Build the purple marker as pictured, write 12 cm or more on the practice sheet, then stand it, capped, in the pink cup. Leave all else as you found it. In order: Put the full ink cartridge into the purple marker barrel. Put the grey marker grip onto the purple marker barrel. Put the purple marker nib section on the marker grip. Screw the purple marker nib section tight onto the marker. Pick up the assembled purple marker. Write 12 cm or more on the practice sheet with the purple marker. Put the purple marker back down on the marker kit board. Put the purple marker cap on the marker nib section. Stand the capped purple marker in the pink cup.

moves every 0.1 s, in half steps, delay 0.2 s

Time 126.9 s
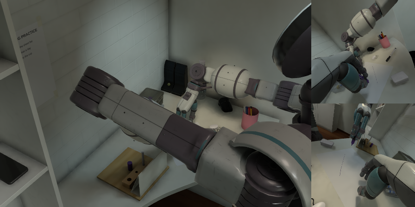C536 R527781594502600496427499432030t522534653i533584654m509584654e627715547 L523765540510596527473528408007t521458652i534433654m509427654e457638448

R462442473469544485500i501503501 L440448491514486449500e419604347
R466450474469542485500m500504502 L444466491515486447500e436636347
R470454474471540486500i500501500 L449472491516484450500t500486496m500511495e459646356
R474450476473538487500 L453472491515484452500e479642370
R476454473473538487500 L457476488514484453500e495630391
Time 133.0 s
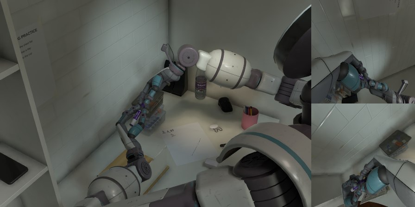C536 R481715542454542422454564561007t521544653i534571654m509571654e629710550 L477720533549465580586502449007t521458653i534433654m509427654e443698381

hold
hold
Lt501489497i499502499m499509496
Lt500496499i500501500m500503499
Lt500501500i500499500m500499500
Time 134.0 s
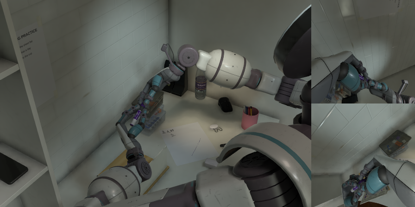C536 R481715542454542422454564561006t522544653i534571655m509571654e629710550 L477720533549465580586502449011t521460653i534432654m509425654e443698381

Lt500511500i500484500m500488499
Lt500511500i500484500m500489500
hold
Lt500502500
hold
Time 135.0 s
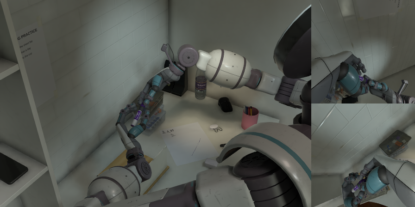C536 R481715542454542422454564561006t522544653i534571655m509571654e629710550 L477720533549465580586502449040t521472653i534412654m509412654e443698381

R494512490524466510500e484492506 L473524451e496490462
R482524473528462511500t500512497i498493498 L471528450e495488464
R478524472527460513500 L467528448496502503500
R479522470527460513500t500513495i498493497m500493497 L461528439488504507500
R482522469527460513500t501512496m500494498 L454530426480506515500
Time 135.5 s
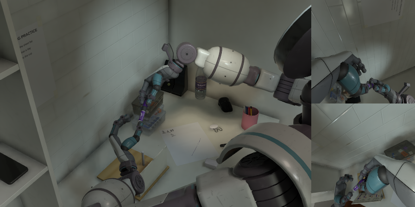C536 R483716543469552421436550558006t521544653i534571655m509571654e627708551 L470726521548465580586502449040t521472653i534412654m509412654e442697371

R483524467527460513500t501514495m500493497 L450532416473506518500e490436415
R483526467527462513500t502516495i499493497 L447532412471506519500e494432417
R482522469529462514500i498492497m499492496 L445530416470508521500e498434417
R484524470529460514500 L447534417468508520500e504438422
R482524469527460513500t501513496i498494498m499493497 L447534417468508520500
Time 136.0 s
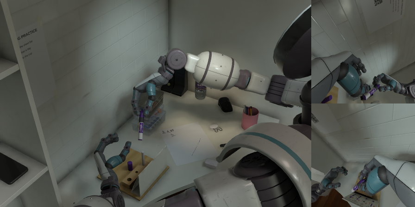C536 R478724535491571430411526538006t521544653i534571654m509571654e616709549 L457736500555489583583503445040t521472653i534412654m509411654e441681348

R483520467527460513500t501512496i499494498m500495498 L446532418470508521500
R483526465528460511500t501514496i499493498m500494498 L452540421467508522500
R483526465528460511500t501511497i499494498m500495498 L461544434470508521500
R484522468527460513500 L488544474480506515500
R484524468527460513500 L516544517490504506500
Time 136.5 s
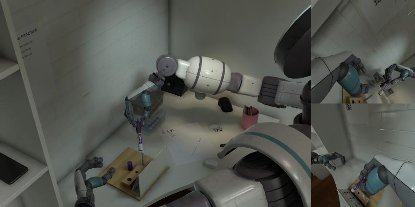C536 R474730528503585447401511510006t521544653i534571654m509571654e610709548 L445746480560520578579501439040t521472653i534412654m509411654e443670334

R484528468527460513500 L533542543
R484524468527460513500 L533536543e490528539
R486526464527460513500 L523522527
R487528463527462513500e476496495
R484530459527462513500
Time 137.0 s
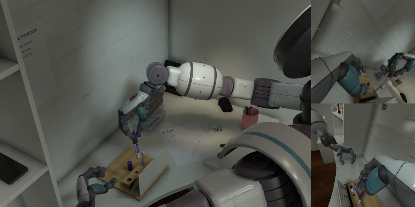C536 R470738519507597475404500471006t521544653i534571654m509571654e601709545 L449759483561531573577500436040t521472653i534412654m509411654e441674339

R483534458525462512500
R485544462520472510500 L500502500
R485544466513482506500
R486542469505490503500
R486540473
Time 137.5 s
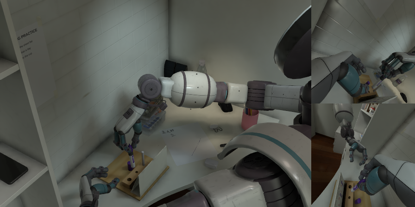C536 R466748510501600498417500444006t521544653i534571654m509571654e595711542 L449759483560531573577500436040t521472653i534412654m509411654e442674339

R493526483
hold
hold
hold
R500502500
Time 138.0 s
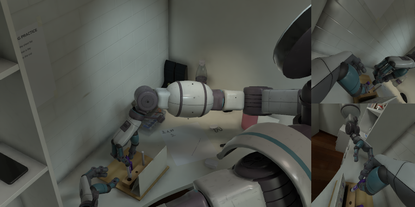C536 R464754505501600500419500441006t521544653i534571654m509571654e593713540 L449759483560531573577500436040t521472653i534412654m509411654e442674339

hold
hold
hold
R502508501497500507500 Lt500498500m500502500
R504514502494500513500 Lt500494500i500504500m500505500
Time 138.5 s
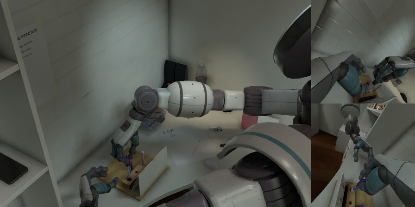C536 R464755505501600500419500441006t521544653i534571654m509571654e593713540 L449759483560531573577500436040t521472653i534412654m509411654e442674339

R505514503495502511500t502512496m500494497 Lt500491500i500507500m500508500
Rt502511496 Lt500490500i500510500m500510500
Lt500497500i500509500m500505500
Rt501511497m500495498 Lt500497500i500504500m500505500
Lt500501500i500499500m500501500
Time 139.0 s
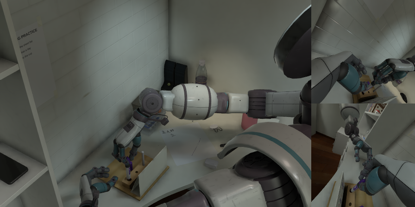C536 R464756506494600497419493442006t521544653i534571654m509571654e597717539 L449758483560531573577500436021t521463653i534421654m509421655e442674339

Lt501494499i499500500m500503499
Lt500499500i500501500m500501500
Lt500498500i500501500m500501500
Lt501493498i500503499m500504499
Lt500501500i500499500m501500500
Lt500496499i499502500m500502499
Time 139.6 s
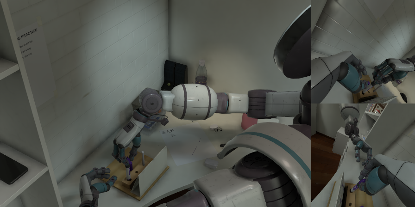C536 R464757506494600497419493442007t521544653i534571654m509571654e597717539 L449759483560531573577500436016t521460653i534423654m509424654e442674339

Lt499504502i500499501m500498501
R500502500501498498500 Lt500500501m499500500
R498502499500498496500 Lt500503501i500500501m500498501
R496504498498500495500 Lt500501500
R498510499 Li500501500
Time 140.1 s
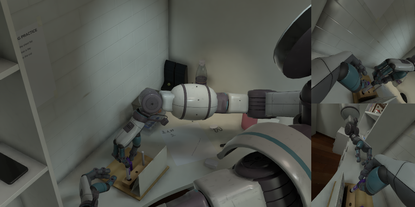C536 R464757506494600497419494442007t521544653i534571654m509571654e597717539 L449759483560531573577500436014t521459653i533424655m509425654e442674339

R500514500
R500514500
R500510500
hold
hold
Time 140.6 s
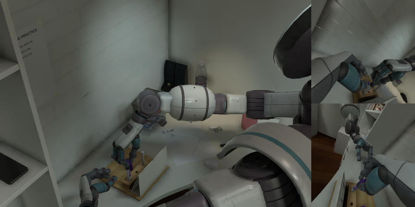C536 R463759506497600496419495442007t521544653i534571654m509571654e596717538 L449759483560531573577500436015t521460653i533425655m509424655e442674339

hold
R500510500
R500518500
R501522498
R500518500
R500512500
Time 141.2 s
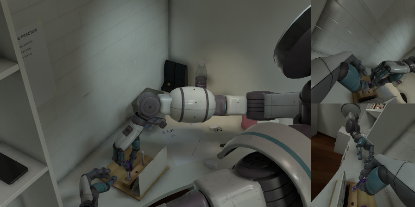C536 R464762505497600496419495442007t521544653i534571654m509571654e596719537 L449759483560531573577500436015t521460653i533425655m509424655e442674339

Rt501509498i499496499m499496499
Rt500503499i500499499m500499499
Rt500499500i500501500m500501500
hold
Rt500499500i500501500m500501500
Rt500499500i500501500m500501500
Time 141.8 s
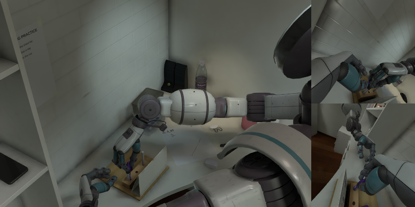C536 R464764505497600496419495442010t521542653i534573654m509573654e596719537 L449759483560531573577500436015t521460653i533425655m509424655e442674339

Rt500497500i500503500m500503500
Rt500493500i500507500m500508500
Rt501491500i500511500m500511500
Ri500508500m500508500
Rt500497500
Rt500499500
hold
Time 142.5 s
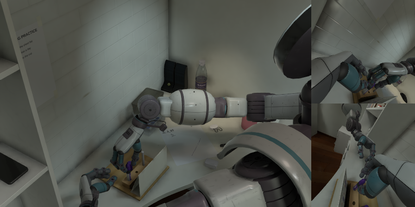C536 R464764505497600496419495442030t521533653i534583654m509584654e596719537 L449759483560531573577500436015t521460653i533425655m509424655e442674339

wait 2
R500462500t500497500i500503500m500502500
R499428506502498501500e493464523
R495430538503488499500m500502500e481452526
R496466567504474495500
R493500588503466495500
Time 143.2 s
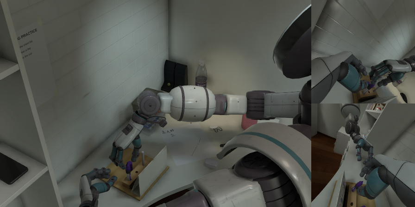C536 R463755507496600497420495440035t521530653i534586654m509586654e595713541 L449758483560531574577500436015t521460653i533425655m509424655e442674339

R491520591504466495500
R494552564504478497500
R498572528503490499500
R502584505
R502578501
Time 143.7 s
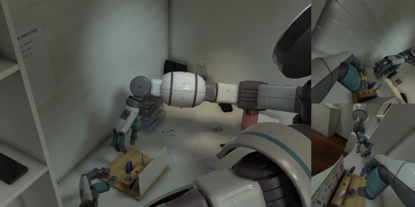C536 R462758525500600499436499423036t521530653i534586654m509586654e587708541 L449759483560531573577500436015t521460653i533425655m509424655e442674339

R500550500
R500520500
hold
hold
hold
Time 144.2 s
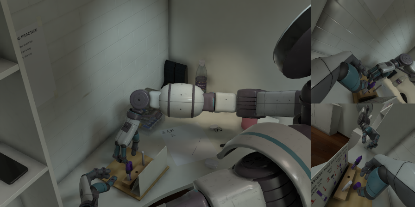C536 R462773526500600500437500422036t521530653i534586654m509586654e586714536 L449759483560531573577500436015t521460653i533425655m509424655e442674339

hold
hold
R502522501
R503542499e499510493
R503552499
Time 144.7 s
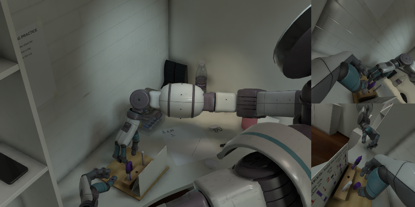C536 R462774526500600500437500422036t521530653i534586654m509586654e586714536 L449759483560531573577500436015t521460653i533425655m509424655e442674339

R500542500500500500500
R500526500
R501510498
hold
R500500500
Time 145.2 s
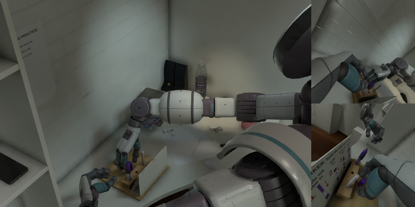C536 R462783526500600500437500422036t521530653i534586654m509586654e586717534 L449759483560531573577500436015t521460653i533425655m509424655e442674339

Rt500503500i500499500m500498500
Rt500506500i500496500m500495500
Rm500495500
Rt500505500i500496500m500495500
Rt500504500i500496500m500495500
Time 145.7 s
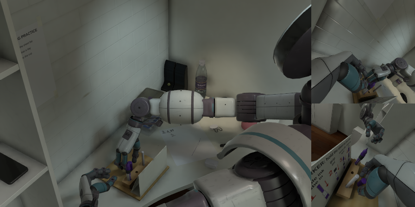C536 R462783526500600500437500423028t521534653i534583654m509582655e586717534 L449759483560531573577500436015t521460653i533425655m509424655e442674339

Rt500504500i500496500m500495500
Rt500504500i500496500m500495500
Rt500504500i500496500m500495500
Rt500504500i500496500m500495500
Rt500499500i500496500m500499500
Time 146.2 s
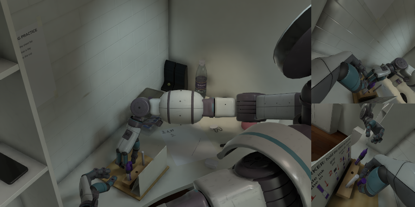C536 R462783526500600500437500423016t522540653i534578654m509575655e586717534 L449759483560531573577500436015t521460653i533425655m509424655e442674339

Ri500496500
Rt500503499i499500500m500498499
Rt501509498i499499499m500496498
Rt501510498
Ri500497499m499495499
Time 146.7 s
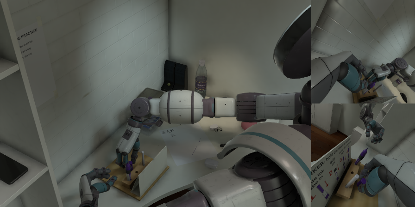C536 R462783526500600500437500423013t522540653i533575655m509573655e586717534 L449759483560531573577500436015t521460653i533425655m509424655e442674339

Rt500508498m499495499
Ri499496499
Ri499496499
hold
R500496500
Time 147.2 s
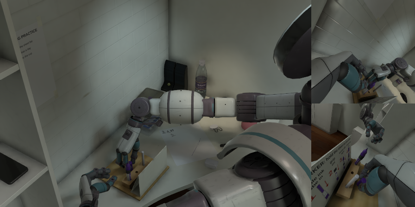C536 R462783526500600500437500423012t522542653i533575654m509572655e586717534 L449759483560531573577500436015t521460653i533425655m509424655e442674339

R500474500
R500446500
R500424500
R500416500
R500406500e500462527
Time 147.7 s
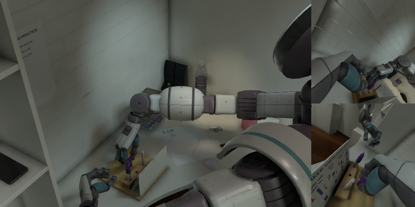C536 R462773526500600500437500423012t522542653i533575654m509572655e587714537 L449759483560531573577500436015t521460653i533425655m509424655e442674339

R499400497e499456529
R500400491
R502412477t499508498m500496498
R503444444t499509498m500495498
R504482413t500510497i499495499m500494497
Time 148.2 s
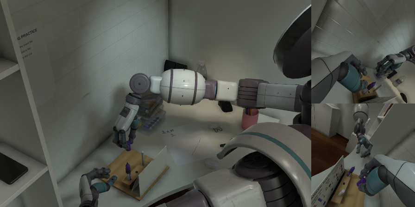C536 R463748524500600500437500423012t522542653i533575654m509573655e587705543 L449759483561531573577500436015t521460653i533425655m509424655e442674339

R505510411499500502500t500512497
R503518430
R503514462
R503506486t500507498i500497499m500496498
R500502500t500508498m500495498
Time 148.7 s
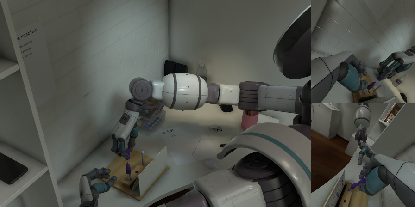C536 R464748506499600500437500423011t521542653i533575655m509572655e588709540 L449759483560531573577500436015t521460653i533425655m509424655e442674339

Rt500507498
hold
hold
hold
R499510502496500498500t500514496i499494498m499493497
R497520505493500497500t501521493i498490497m499489495
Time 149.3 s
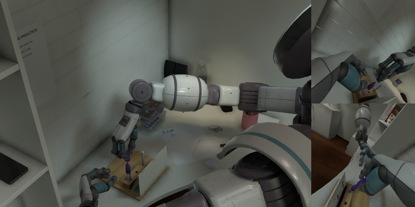C536 R464748505499600500437499423012t521542653i534575655m509573655e588709540 L449759483560531573577500436015t521460653i533425655m509424655e442674339

R498526504493500497500t501522492
R496526503t501523492i498489496m499488494
R498526499t501522492e502504496
R501526498
R501526498m500488495
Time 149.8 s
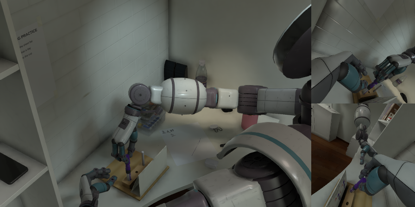C536 R463754506501600496437497423009t521543653i534574654m508572654e587712539 L449759483560531573577500436015t521460653i533425655m509424655e442674339

R499526497
R498522499
R498516499503500499500
R500516500
R502522501t502525491i498488496m499486494
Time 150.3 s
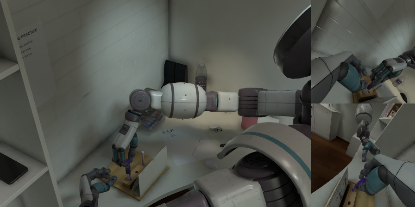C536 R463760506501600497437498423009t521543653i534574654m509572655e587713537 L449759483560531573577500436015t521460653i533425655m509424655e442674339

R502522501t502528489i497486495m499485493
Rt504532487i497485495m499484493
hold
hold
hold
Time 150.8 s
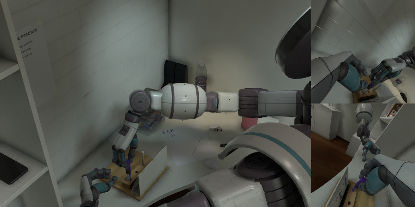C536 R463760505500600497437498423009t522544653i534574654m510572654e587714537 L449759483560531573577500436015t521460653i533425655m509424655e442674339

R501506503t503529488i497486495m498485493
R501494503t502525491i497488496m498487494
R501482503t502523492i497489496m499488495
R500474500t502521493i498490497m499489495
R500478500t501515496i498493498m500492497
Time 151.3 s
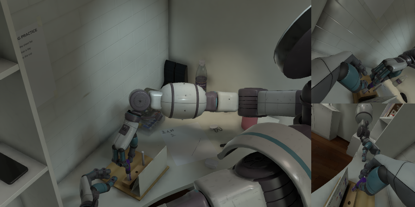C536 R463760506501600497437498423009t522544653i534575655m509572655e587713537 L449759483560531573577500436015t521460653i533425655m509424655e442674339

Rt500513496i499494498m500493497
Rm500493497
Rt500513496
Rm499493497
Rt500512496
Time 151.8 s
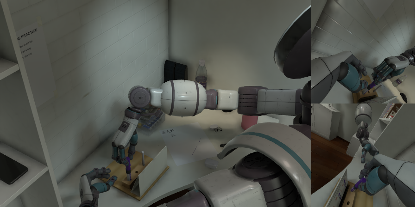C536 R463756506501600497437499423010t522543653i534575655m509572655e587712538 L449759483560531573577500436015t521460653i533425655m509424655e442674339

hold
hold
R500508500t501518494i498492497m500491496
R500516500t501523492i498489496m500489495
R501520498
R500518500t501517494i498492497m499491496
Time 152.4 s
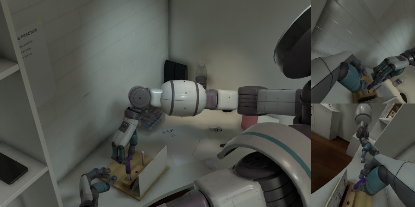C536 R463757506501600497437499423010t522543653i534575654m509572655e587712538 L449759483560531573577500436015t521460653i533425655m509424655e442674339

R500510500t500506499i499497500m499497499
R500504500t500499500i500501500m499500500
Rm500501500
Rt500499500i500501500
Ri500501500m501502500
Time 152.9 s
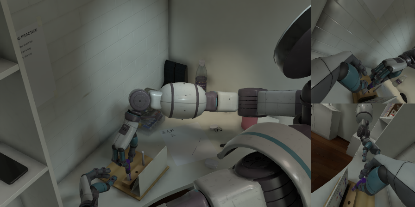C536 R463760506501600497437499423012t522541654i534576655m508573655e587713537 L449759483560531573577500436015t521460653i533425655m509424655e442674339

Rt500497500i500503500m500504500
Rt500494500i499507500m500509500
Ri499507500m500509500
Ri499503500m500504500
R500498500i500499500
R501492498
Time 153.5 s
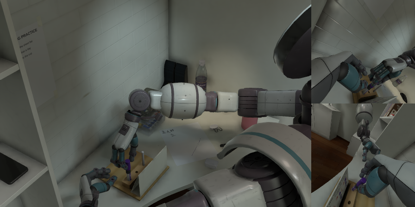C536 R463760506501600497437499423027t522535654i534583655m509582655e587713537 L449759483560531573577500436015t521460653i533425655m509424655e442674339

R501484498t499500500i500498500
R499480497
R499482497
R499490497
R500496500
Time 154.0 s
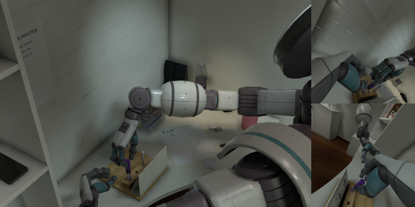C536 R463756505501600497437499423026t521535654i534581655m509581655e587712538 L449759483560531573577500436015t521460653i533425655m509424655e442674339

hold
Rt500504500i500497500m500496500
Rt500506500i500495500m500495500
Rt500506500i500495500m500495500
Rt500506500i500495500m500495500
Rt500505500i500495500m500495500
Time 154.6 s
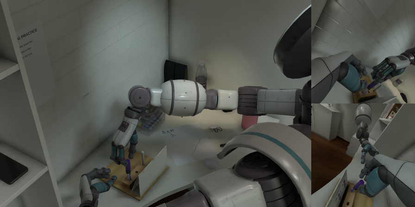C536 R463756505501600497437499423020t521538654i534578655m509578655e587712538 L449759483560531573577500436015t521460653i533425655m509424655e442674339

Rt500505500i500495500m500495500
Rt500500499i500499500m500494500
Rt500500499m500494499
Rt501509497i499496498m500498498
hold
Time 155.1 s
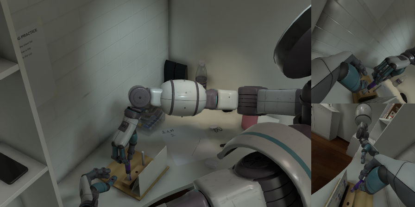C536 R463755505501600497437499423009t521542654i534573655m509571655e587712538 L449759483560531573577500436015t521460653i533425655m509424655e442674339

R500506500
R500514500
R500520500t501505499m500498499
R500528500e503506499
R502530501
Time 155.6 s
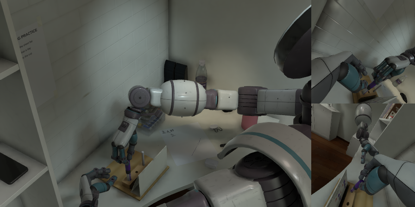C536 R463756505501600497437498423005t521546653i534572654m509571654e587712538 L449759483560531573577500436015t521460653i533425655m509424655e442674339

hold
hold
hold
hold
R501528503
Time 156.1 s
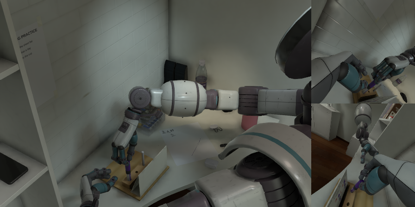C536 R463756505500600497437498423005t521546653i534572654m509571654e587712538 L449759483560531573577500436015t521460653i533425655m509424655e442674339

R501530503
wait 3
R501514503
R501498503t501504499i500497500m500498500
R499496502t500501500i500499500m500499500
Rt500499500i500500499m500500499
Ri500501499m500501499
